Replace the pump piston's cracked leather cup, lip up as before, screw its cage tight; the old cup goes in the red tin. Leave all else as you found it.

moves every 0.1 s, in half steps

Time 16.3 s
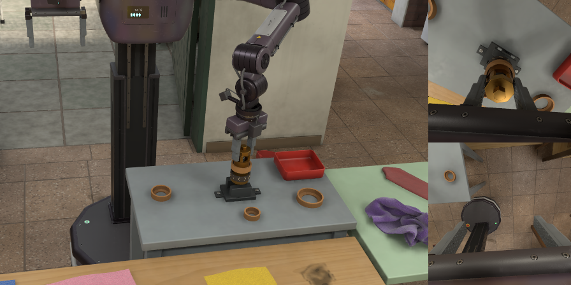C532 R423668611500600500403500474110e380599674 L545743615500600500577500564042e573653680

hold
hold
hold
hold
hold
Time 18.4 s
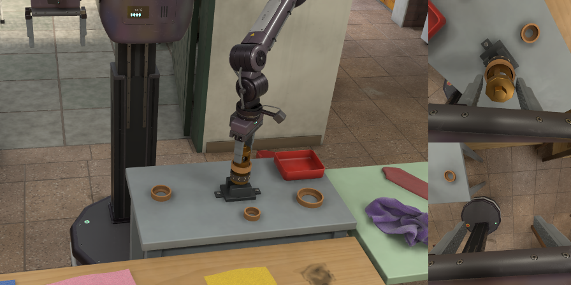C532 R423668611500600500403500474110e380599674 L545743615500600500443500418053e569642679

L499498502500608500500
L500498503500608500500e495500496
L500498503498608499500e498506496
L500500503500608500500
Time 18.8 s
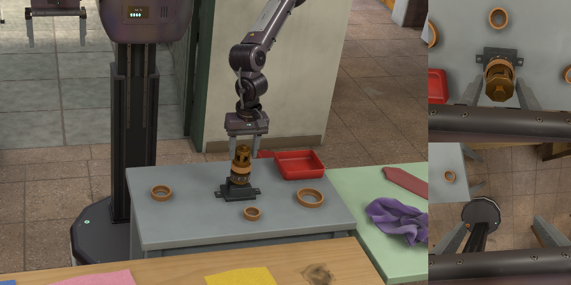C532 R423668611500600500403500474110e380599674 L545743615500600500401500487053e569642679

L500500503500608500500e496506495
L500498503500608500500
L500498503500608500500e497502498
L499498502500608500500e498508496
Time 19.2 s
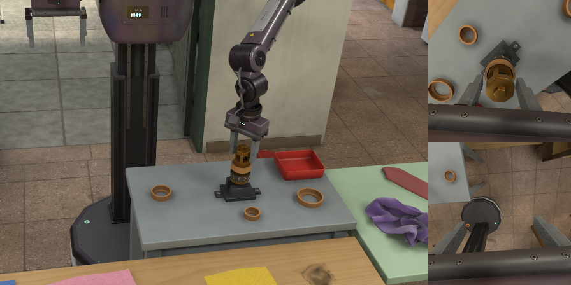C532 R423668611500600500403500474110e380599674 L545743615500600500424500564053e568642679

L500498503500608500500
L500498503500610500500e497500498
L499498504500608500500
L500500503500608500500
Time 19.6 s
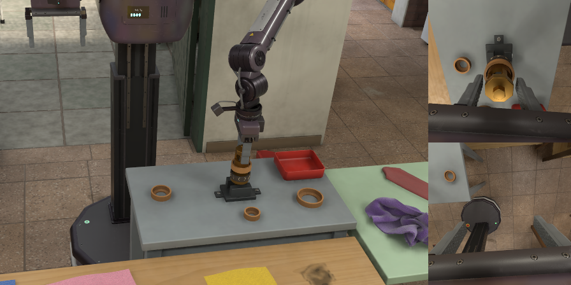C532 R423668611500600500403500474110e380599674 L545743615500600500486500599053e568641679

L500498500500608500500
L500498503500580500500
L500498503499534502500
hold
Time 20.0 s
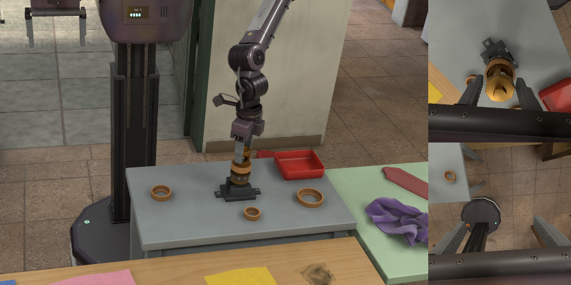C532 R423668611500600500403500474110e380599674 L545743615500600500542500591053e566637679

L500500503500500500481
hold
hold
hold
hold
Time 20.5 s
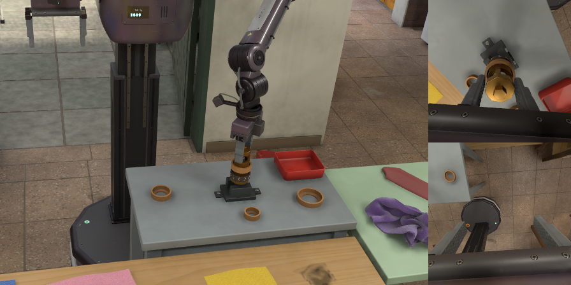C532 R423668611500600500403500474110e380599674 L545743615500600500542500591042e566638679

hold
hold
L500498503500472500500
L500498503500426500500
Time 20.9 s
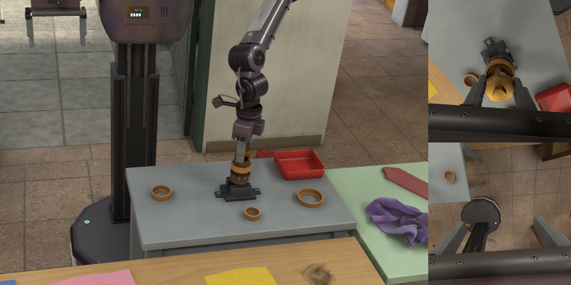C532 R423668611500600500403500474110e380599674 L545743615500600500526500597042e566638679

L500498503500398500500
L500496503500392500500
L499496502500392500500
L499496502500392500500
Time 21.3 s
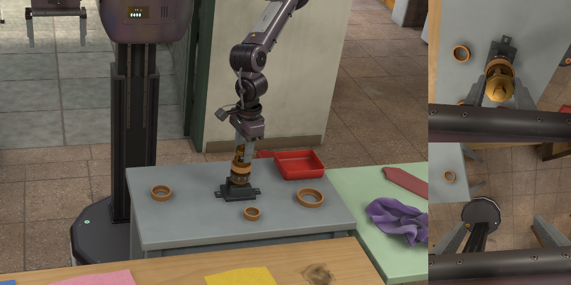C532 R423668611500600500403500474110e380599674 L545743615500600500447500585042e570644679

L499496502499392502500
L499496502499392502500
L499496502500392500500
L499496502500392500500e498510496
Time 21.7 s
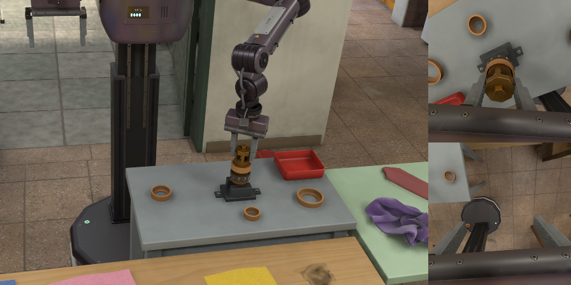C532 R423668611500600500403500474110e380599674 L545743615500600500404500528042e572649680

L500496503500392500500e497498498
L502496501500392500500e497498498
L502496501500390500500e498500499
L502496501500390500500e497500498
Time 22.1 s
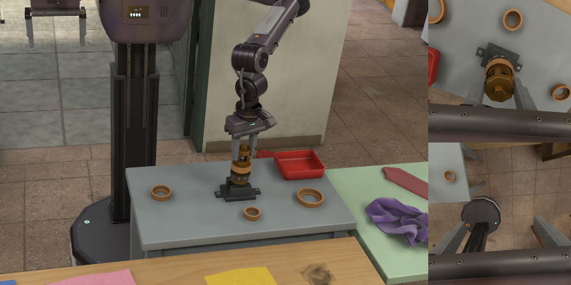C532 R423668611500600500403500474110e380599674 L545743615500600500421500438042e572649680

L502496501500392500500e497500498
L502496501500392500500e497500498
L502496501500392500500e497500498
L502496501500392500500e496504495
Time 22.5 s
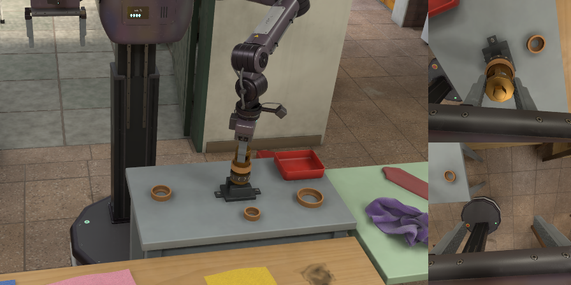C532 R423668611500600500403500474110e380599674 L545743615500600500492500400042e572649680

L502496501500390500500e496504495
L500496503500390500500e495498496
L500496503500392500500e497500498
L500496503500392500500e497500498
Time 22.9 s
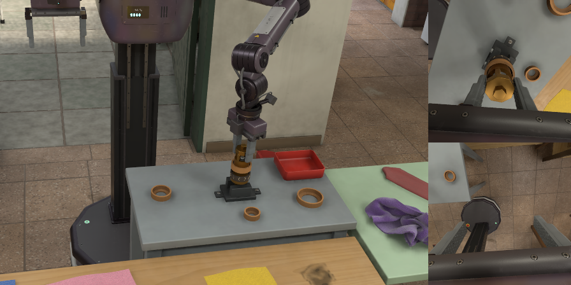C532 R423668611500600500403500474110e380599674 L545743615500600500569500428042e572650680

L500496503500392500500e497498498
L500496503500392500500e497498498
L500496503500392500500e497500498
L500496503500392500500e497500498
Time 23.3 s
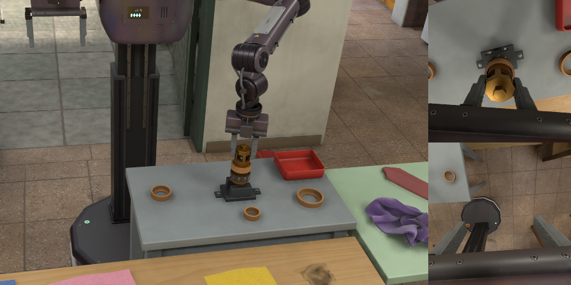C532 R423668611500600500403500474110e380599674 L545743615500600500600500502042e572649680

L500496503500390500500e496506495
L500496503500392500500
L500496503500420500500
L500496503500464500500
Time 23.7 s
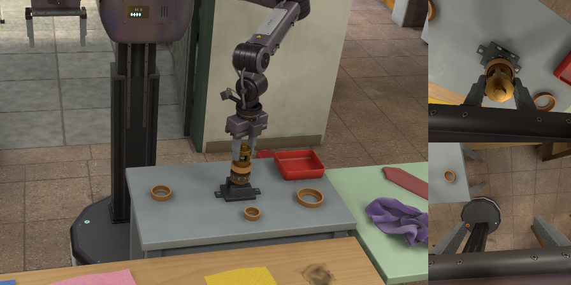C532 R423668611500600500403500474110e380599674 L545743615500600500577500564042e572652680

hold
hold
L500498503
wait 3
L500498503500500500511
hold
hold
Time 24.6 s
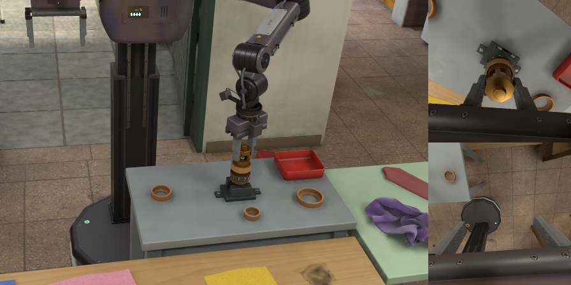C532 R423668611500600500403500474110e380599674 L545743615500600500576500565042e572652680

hold
hold
hold
L498498503500506500500
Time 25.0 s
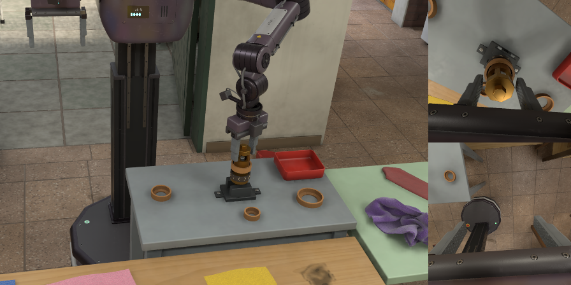C532 R423668611500600500403500474110e380599674 L545743615500600500576500565053e572652680

L498498503500542500500
L500498503500584500500
L500498503500604500500e492478497
L500498503500608500500
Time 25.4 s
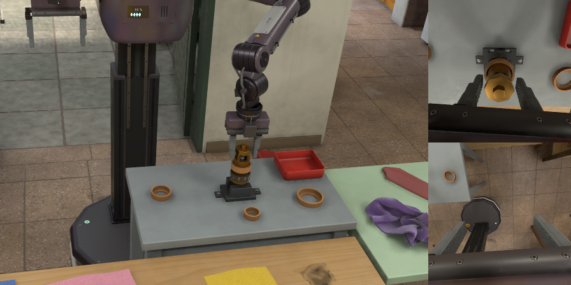C532 R423668611500600500403500474110e380599674 L545743615500600500600500506053e572649680

L500498503500610500500
L498498503500608500500e488480493
L499498504498608499500
L500498503498608499500
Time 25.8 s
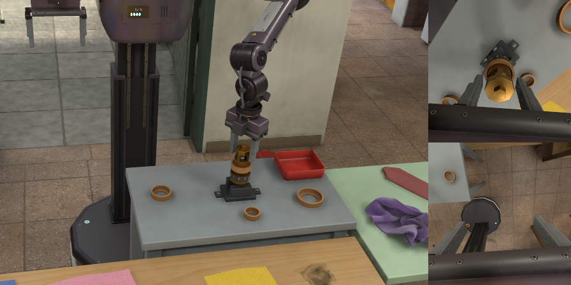C532 R423668611500600500403500474110e380599674 L545742615500600500571500430053e570644680

L500498503500608500500
L500498503500608500500
L500498503500608500500e494498495
L500500503500608500500e496506495
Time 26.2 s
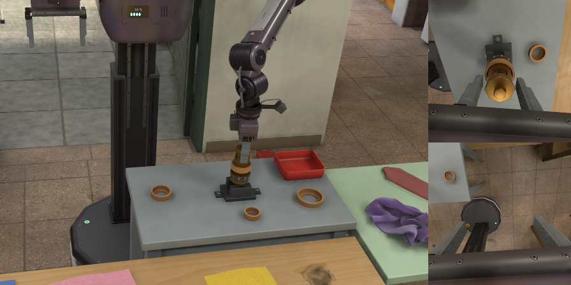C532 R423668611500600500403500474110e380599674 L545742615500600500496500400053e569641679

L500500503500608500500e498508496
L500498503498608499500e496506495
L500498503498608499500
L499498502500608500500e495506494
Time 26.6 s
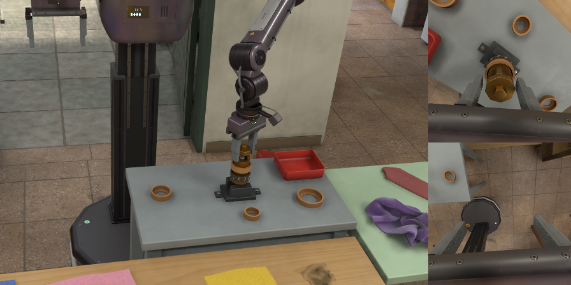C532 R423668611500600500403500474110e380599674 L545742615500600500423500436053e569641679

L499498502500608500500
L500500503500608500500e496506495
L500498503500610500500e498506496
L502500504500608500500
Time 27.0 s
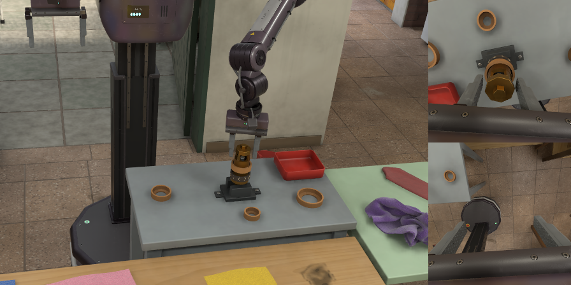C532 R423668611500600500403500474110e380599674 L545743615500600500401500514053e569642679

L500498503500608500500e498502499
L499498502500608500500
L500500503500608500500e496506495
L500498503500608500500e500508497
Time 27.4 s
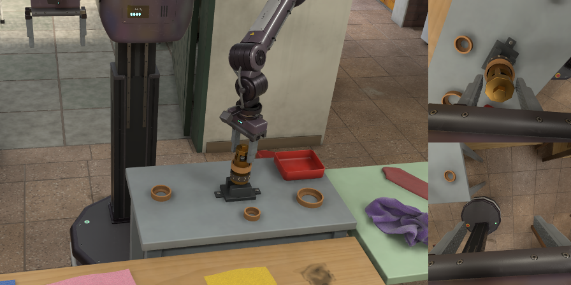C532 R423668611500600500403500474110e380599674 L545743615500600500435500576053e569642679

L500498503500608500500
L499498502500610500500e489490494
L500498503500610500500
L500498503500602500500
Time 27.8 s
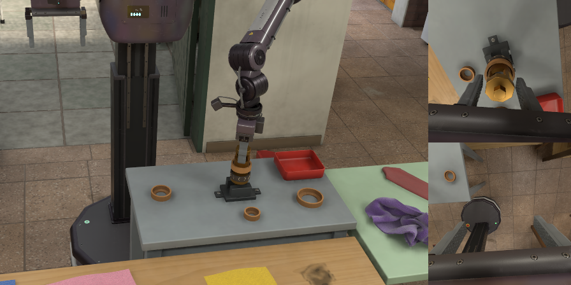C532 R423668611500600500403500474110e380599674 L545743615500600500524500597053e568639679

L500498503500566500500
L500498503500524500500
hold
L499500502500500500481
hold
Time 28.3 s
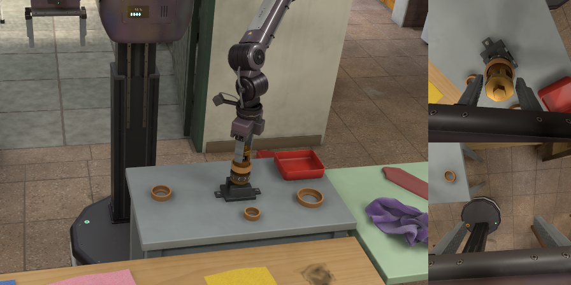C532 R423668611500600500403500474110e380599674 L545742615500600500542500591053e566638679

hold
hold
hold
L500498503
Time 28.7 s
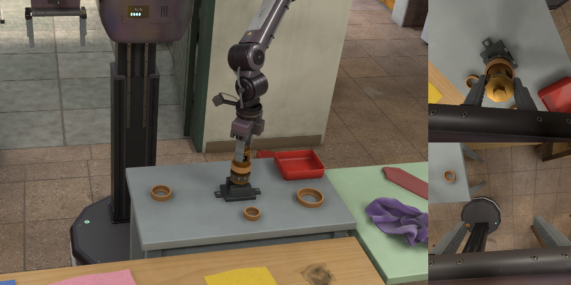C532 R423668611500600500403500474110e380599674 L545743615500600500542500591042e566638679

L500498503499494502500
L500498503499458502500
L500498503498416499490
L500498503498396499500
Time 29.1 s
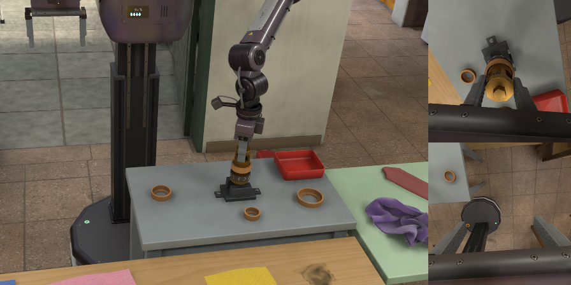C532 R423668611500600500403500474110e380599674 L545743615500600500521500598042e568640679

L500498503499390502500
L500498503499390502500
L500498503500392500500
L500498503500392500500
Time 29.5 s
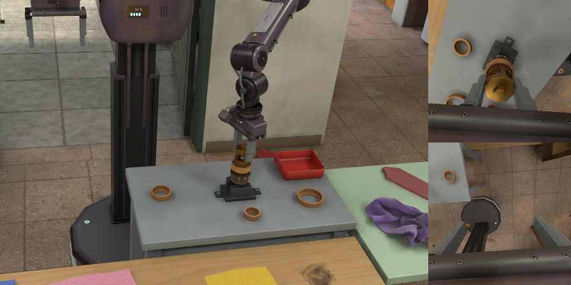C532 R423668611500600500403500474110e380599674 L545743615500600500441500581042e571646680

L500498503500392500500e503516500
L500498503500392500500
L500498503500392500500e498510496
L500498503500392500500
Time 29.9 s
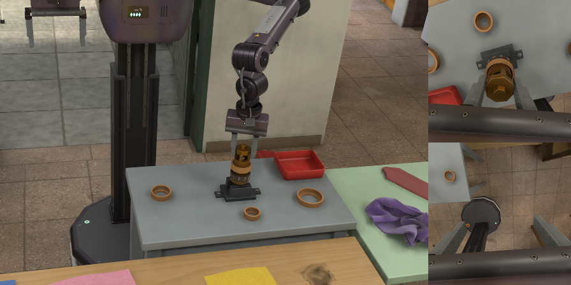C532 R423668611500600500403500474110e380599674 L545742615500600500401500511042e572649680

L500498503500392500500e495498496
L500498503500392500500
L500496503500392500500e495496496
L500496503500390500500
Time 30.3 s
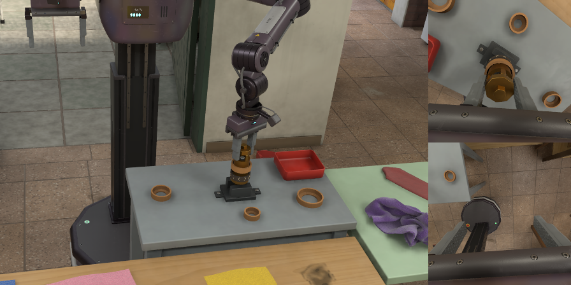C532 R423668611500600500403500474110e380599674 L545742615500600500432500427042e572649680

L500496503500390500500e493502492
L500496503500392500500e495498496
L500496503500392500500e494496495
L500496503500392500500
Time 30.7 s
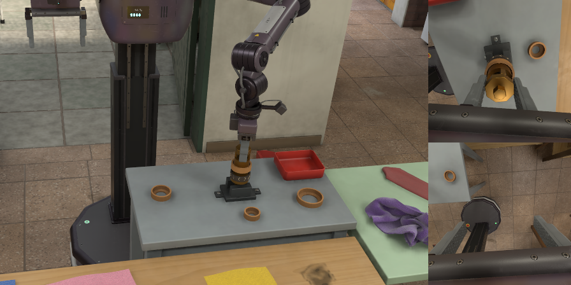C532 R423668611500600500403500474110e380599674 L545742615500600500510500400042e572649680

L500496503500392500500e493502492
L500496503500392500500e495496496
L500496503500392500500e494496495
L500496503500392500500e497500498
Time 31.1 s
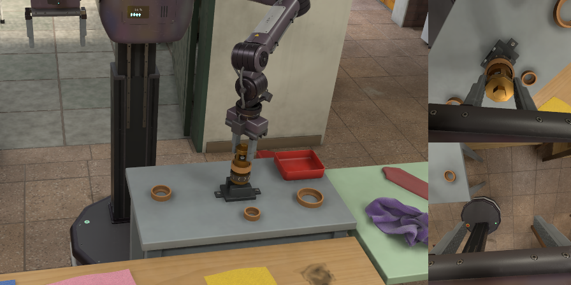C532 R423668611500600500403500474110e380599674 L545742615500600500573500432042e572649680

L500496503499392502500e497498498
L500496503499390502500
L500496503500392500500e495504494
L500496503499392502500e497496498
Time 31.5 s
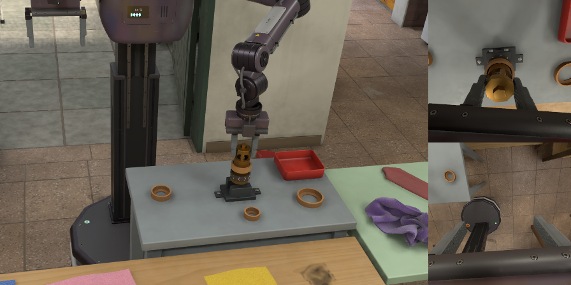C532 R423668611500600500403500474110e380599674 L545742615500600500598500519042e572649680

L500496503499396502500
L500496503500434500500
L500496503499476502500
hold
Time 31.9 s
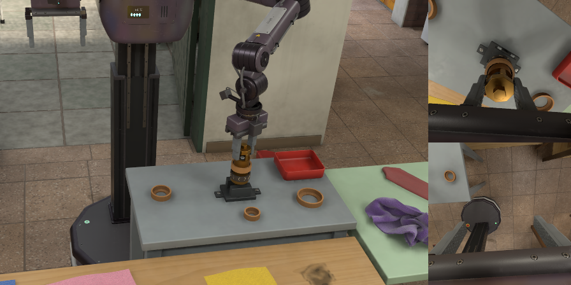C532 R423668611500600500403500474110e380599674 L545742615500600500577500564042e572651680

hold
L500498503500500500500
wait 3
L500498503500500500511
hold
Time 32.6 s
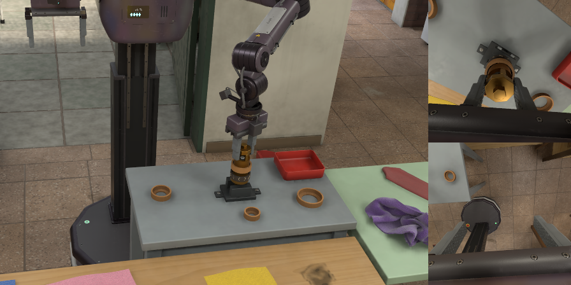C532 R423668611500600500403500474110e380599674 L545742615500600500576500565042e572651680

hold
hold
L499498504500502500500
L498498503500534500500
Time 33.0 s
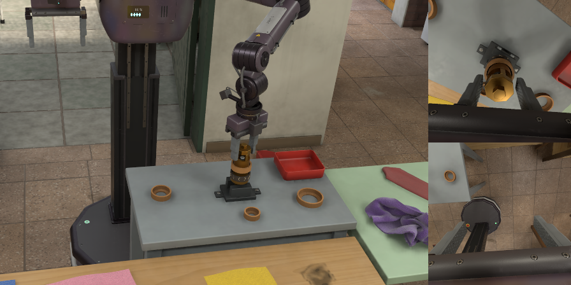C532 R423668611500600500403500474110e380599674 L545742615500600500579500561053e572651680

L500498503500578500500
L500498503500602500500e492480497
L499498502500608500500
L499498502500608500500
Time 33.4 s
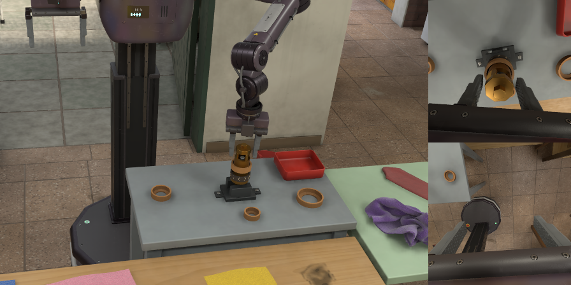C532 R423668611500600500403500474110e380599674 L545742615500600500599500489053e571647680

L500500503500608500500e486480492
L499500504500608500500
L500498503500608500500
L500498503500608500500
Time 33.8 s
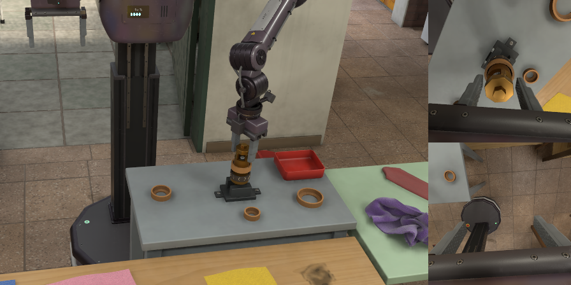C532 R423668611500600500403500474110e380599674 L545742615500600500559500419053e569642679

L499498502500608500500e492492497
L500498503498608499500e498502499
L500498503500608500500e498508496
L500498503500608500500
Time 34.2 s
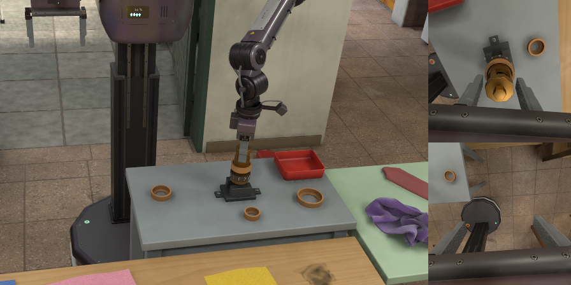C532 R423668611500600500403500474110e380599674 L545742615500600500479500402053e569641679

L500500503500608500500e497500498
L500498503500608500500e498506496
L500498503500608500500e498506496
L499498502500608500500e497502498
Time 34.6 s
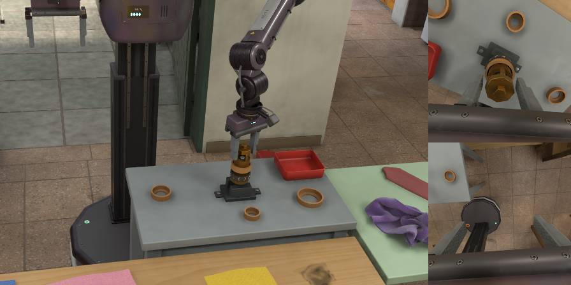C532 R423668611500600500403500474110e380599674 L545742615500600500414500449053e569641679

L500500503500608500500
L500498503500608500500e496506495
L499498502499610502500
L500500503499610502500e498506496
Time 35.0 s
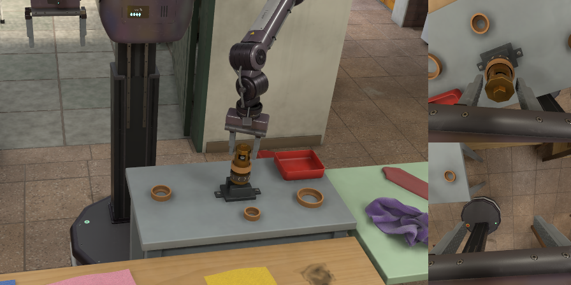C532 R423668611500600500403500474110e380599674 L545742615500600500402500520053e569641679

L500498503498608499500e498506496
L500498503498608499500
L500498503500608500500e495506494
L500498503500608500500
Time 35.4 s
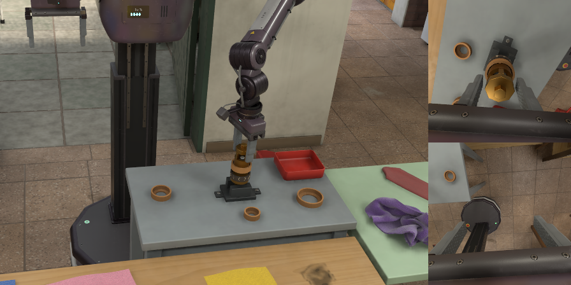C532 R423668611500600500403500474110e380599674 L545742615500600500449500586053e569641679

L500500503500608500500e495506494
L499498502500608500500
L499500504500606500500
L500498503500574500500
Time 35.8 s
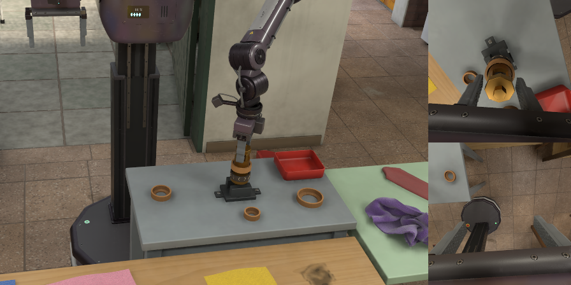C532 R423668611500600500403500474110e380599674 L545742615500600500536500593053e568639679

L500498503500530500500
hold
L500498503500500500481
hold
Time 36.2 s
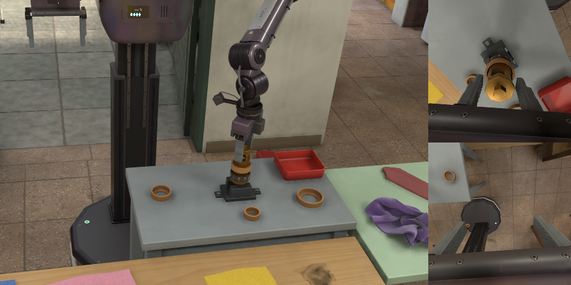C532 R423668611500600500403500474110e380599674 L545742615500600500542500591053e567638679

hold
hold
hold
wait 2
L499500504500466500490
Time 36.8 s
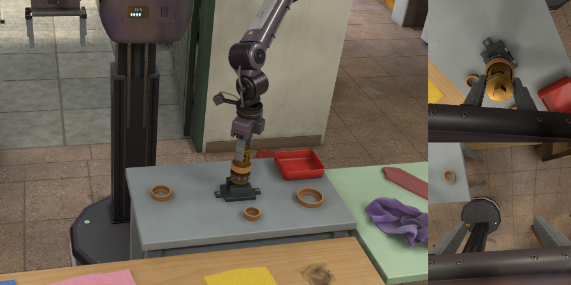C532 R423668611500600500403500474110e380599674 L545742615500600500542500591042e567638679

L499500504500422500500
L498500503500398500500
L498500503500392500500
L499500502500392500500
